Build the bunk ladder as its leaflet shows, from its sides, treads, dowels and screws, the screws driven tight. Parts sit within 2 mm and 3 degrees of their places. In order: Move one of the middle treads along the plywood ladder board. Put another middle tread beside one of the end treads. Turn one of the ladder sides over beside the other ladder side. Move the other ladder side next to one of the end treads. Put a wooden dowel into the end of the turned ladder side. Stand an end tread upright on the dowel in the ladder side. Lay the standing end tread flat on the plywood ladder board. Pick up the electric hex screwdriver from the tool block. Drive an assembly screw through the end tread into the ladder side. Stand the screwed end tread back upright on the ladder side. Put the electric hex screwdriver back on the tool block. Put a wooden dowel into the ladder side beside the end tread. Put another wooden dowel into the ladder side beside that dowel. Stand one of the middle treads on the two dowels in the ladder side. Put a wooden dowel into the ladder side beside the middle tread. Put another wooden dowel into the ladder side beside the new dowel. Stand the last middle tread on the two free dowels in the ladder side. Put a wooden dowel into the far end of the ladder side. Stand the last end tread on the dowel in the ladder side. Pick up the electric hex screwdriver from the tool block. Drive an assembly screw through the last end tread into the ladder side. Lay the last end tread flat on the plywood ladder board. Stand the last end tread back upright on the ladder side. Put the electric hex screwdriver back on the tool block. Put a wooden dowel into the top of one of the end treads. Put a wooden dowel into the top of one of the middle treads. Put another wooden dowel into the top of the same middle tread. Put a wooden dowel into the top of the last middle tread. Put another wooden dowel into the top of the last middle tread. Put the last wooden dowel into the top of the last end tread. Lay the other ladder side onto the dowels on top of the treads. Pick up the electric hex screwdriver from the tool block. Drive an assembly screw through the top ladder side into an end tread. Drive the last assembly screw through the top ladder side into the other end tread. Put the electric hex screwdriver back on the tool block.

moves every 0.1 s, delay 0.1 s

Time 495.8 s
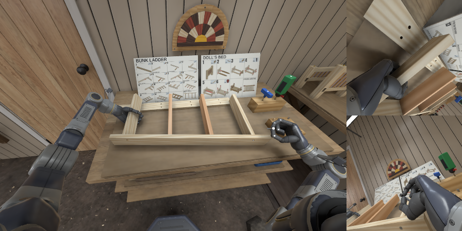C546 R612611339410511543533450580000t518536607i520553608m507544568r490541560l478540554e588630253 L455629377600508501508402480004t517455616i519429623m504443623r488439618l472425608e410598292 E496545

R537503507491514507500e508496498
R537502507491514506500
R537503507490514506500
R538503507490514506500
R538503507491514507500
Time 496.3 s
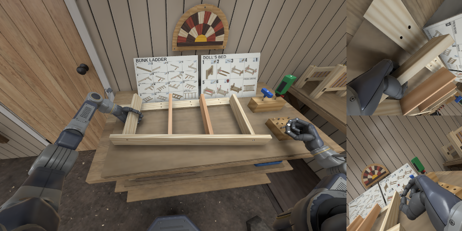C546 R633614345423510563558470576000t518536607i520553608m507544568r490541560l478540554e593627253 L455629377600508501508402480004t517455616i519429623m504443623r488439618l472425608e410598292 E496545

R538503507491514507500
R538503507490514507500t501503499
R539503507490514507500i500496497m500500499r500500499
R539504506490514507500t501504498e514489501
R536505506491513507500i500495497m500500498r500501498l501501499e514488501
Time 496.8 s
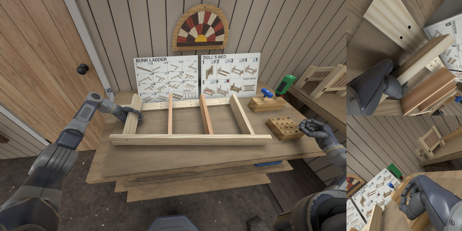C546 R657616350441514580580494560000t518537607i519553608m507544567r490541560l478540554e600622254 L454629377600508501508402480004t517455616i519429623m504443623r488439618l472425608e410598292 E496545

R531506504493511506500
R521509502495507504500m500501498l500501498
R511511501t500503499i501496498l500500499 L500498499
R503509500499501500500t500502499i501497498m499500500
R500505499500501500500m500499502r500499501l500499501
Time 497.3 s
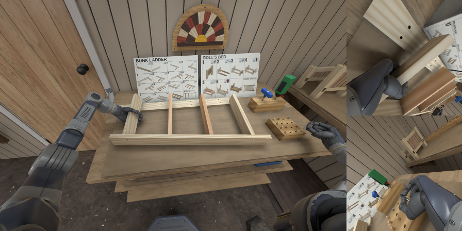C546 R666621352447517583585502553000t518537606i519553608m506545565r490542558l478541553e603618256 L454629377600508501508402480004t517455616i519429623m504443623r488439618l472425608e410598292 E496545

R499502498l500499502
Rm500500502r500499502
hold
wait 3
R498499498
hold
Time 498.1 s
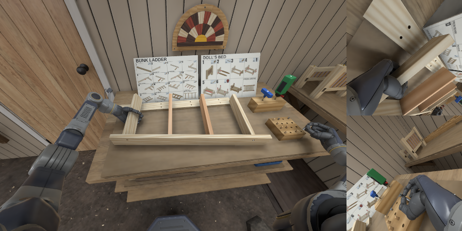C546 R666622352448516584585502552000t518537606i519553608m506544568r490541560l478540554e603619256 L455629377600508501508402480004t517455616i519429623m504443623r488439618l472425608e410598292 E496545

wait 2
R499499498
R499501497
R499503497
R499503498
R499503499
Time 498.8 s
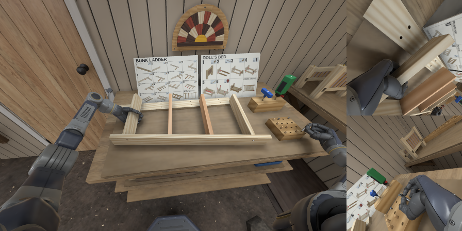C546 R665624351448517584585502552000t518537606i519553608m506544568r490541560l478540554e602620256 L455629377600508501508402480004t517455616i519429623m504443623r488439618l472425608e410598292 E496545

R500503499
R500504498
R500504498
R499504499
R499504499
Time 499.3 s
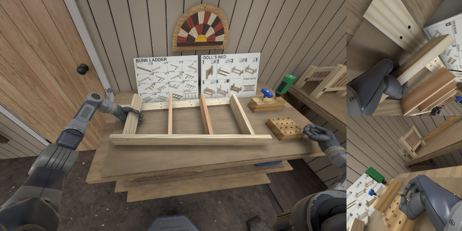C546 R665626351448516584585502552000t518537606i519553608m506544568r490541560l478540554e602620256 L455629377600508501508402480004t517455616i519429623m504443623r488439618l472425608e410598292 E496545

R499505498
R500504498
R500502499
hold
hold
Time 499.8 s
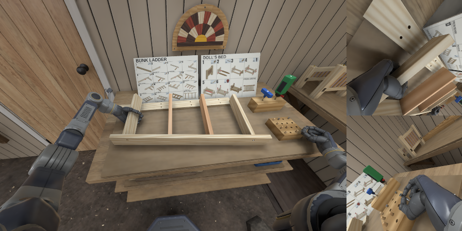C546 R665629351448516584585502552000t518537606i519553608m506544568r490541560l478540554e602620257 L455629377600508501508402480004t517455616i519429623m504443623r488439618l472425608e410598292 E496545

hold
hold
hold
hold
Le508503504
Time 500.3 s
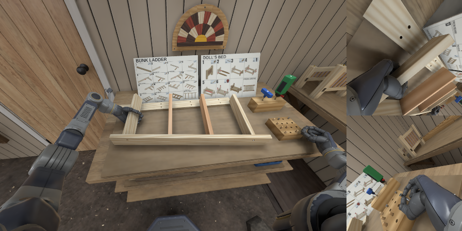C546 R665629351448516584585502552000t518537606i519553608m506544568r490541560l478540554e602620257 L455629377600508501508402480004t517455616i519429623m504443623r488439618l472425608e410598292 E496545

Le513507504
Le518510505
Le523514506
Le528517507
Le533519508
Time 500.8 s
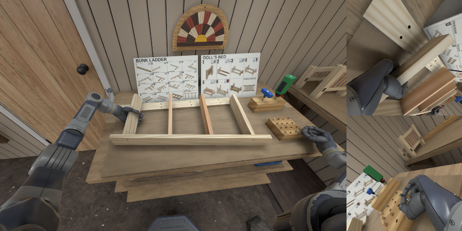C546 R665629351448516584585502552000t518537606i519553608m506544568r490541560l478540554e602620257 L455629377600508501508402480004t517455616i519429623m504443623r488439618l472425608e410598292 E496545

Le539522509
Le541523509
Le542523509
Le542523509
Le542523509
Le542523509
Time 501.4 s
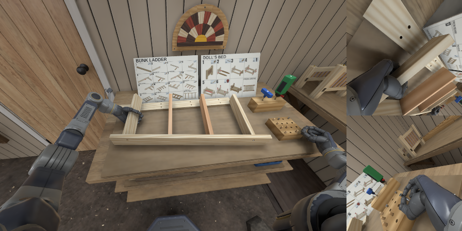C546 R665629351448516584585502552000t518537606i519553608m506544568r490541560l478540554e602620257 L455629377600508501508402480004t517455616i519429623m504443623r488439618l472425608e410598292 E496545

Le542523509
hold
hold
Rt500501500i500498499 L499494497503500501500
Rt499500500i500499500 L499490493507500501500
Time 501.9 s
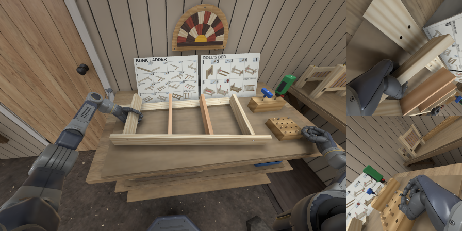C546 R665629351448516584585502552000t518537606i519553608m506544568r490541560l478540554e602620257 L455629377600508501508402480004t517455616i519429623m504443623r488439618l472425608e409598291 E496545

Rt500498500i500502500 L499484488511499501500
R499498498t500497500i500503500 L499479483515498500500
Rt501496500i500505500 L499476479517498500500
Rt500492500i499511500m500500502r500500502l500500501 L500477477518498501500
Rt500493501m500499504l500500502 L501477475518498501500
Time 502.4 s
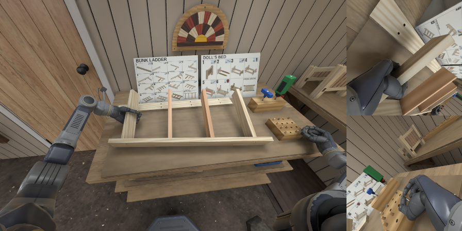C546 R665628351448516584585502552003t518533607i519557608m506544568r490541560l478540554e602620257 L454620370600508505509410458004t517455616i519429623m504443623r488439618l472425608e403609276 E496545

Rt499497500m500499505l500500503 L501478473518498501500
Ri499503500m500500504r500500502l500500502 L501480472518499501500e500521467
Rl500500502 L502481470517499501500e503520467
Rm500500502r500500502 L503483469517498501500e509522467
R501499497m500500501r500500502 L503484468517498501500e514523467
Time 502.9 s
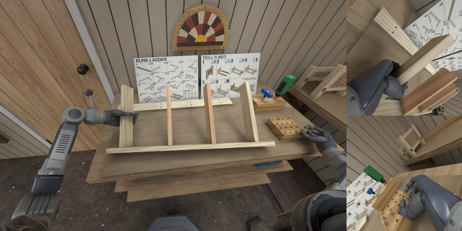C546 R665628351448516584585502552011t517529607i518566608m506544573r490541563l478540558e602620257 L454610356599506510512428432004t516455616i519429623m504443623r488439618l472425608e404621257 E496545

R503497494l501500501 L503486468517499501500e519522468
R505495491r500499502l501499501 L503487468517499501500e524521469
R506492488 L504489469517499501500e528520471
R507488487 L504490470517500502500
R507480488 L504492471517500502500
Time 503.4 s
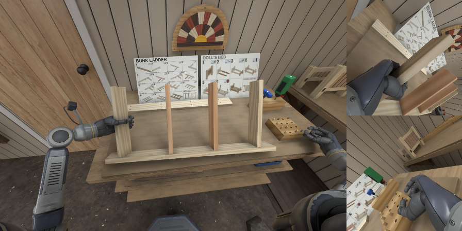C546 R667626348448516584585502552011t517529607i518566608m506543574r490540566l479539559e603619255 L455603340599504515516453413004t516455616i519430623m504443623r488439618l473425608e417633241 E496545

R506473489 L504494473517500501500
R505467490 L504496474516501501500
R505465491 L504497476515501501500
R504468492 L504499479513501501500
R503473493 L503500482511501500500
